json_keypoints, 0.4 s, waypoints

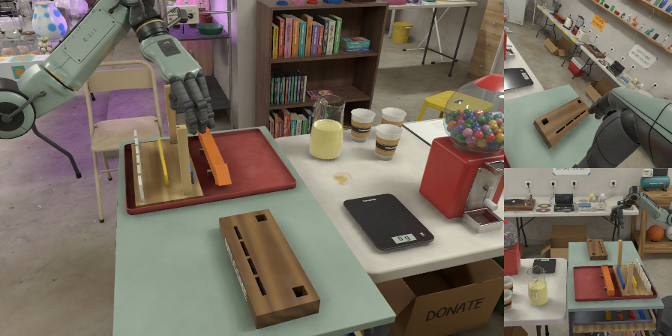R 595 -239 307, 6 -3 -100, -11 -99 2, 115, tips 19 -13 148, 27 125 149, 5 126 150, -16 126 145. Base. Camera 130 -893 650, 61 60 -52, 71 -71 1
{"arm": {"points": [588.2, -235.6, 426.9, 602.6, -171.7, 305.7, 587.9, -306.0, 308.6], "thumb": [19.4, -12.8, 147.6], "index": [27.3, 125.1, 149.1], "middle": [5.1, 125.7, 149.9], "ring": [-16.3, 126.1, 145.5]}, "base": [0.0, 0.0, 0.000]}

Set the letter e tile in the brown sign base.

{"arm": {"points": [587.8, -235.5, 427.1, 602.3, -171.6, 306.0, 587.6, -305.9, 308.7]}, "base": [33.1, 3.0, 0.189]}
